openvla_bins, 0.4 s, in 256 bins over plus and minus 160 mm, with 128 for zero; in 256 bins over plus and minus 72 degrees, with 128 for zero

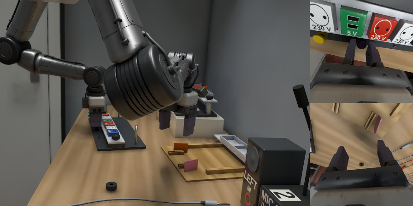R 60 69 832, -5 98 21, 79 17 -59, 69. L -222 72 1112, -5 98 21, 29 21 -93, 27. Camera 362, 6 -98 -21

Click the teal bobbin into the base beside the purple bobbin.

128 128 128 128 128 128 187 111 93 183 128 130 128 73
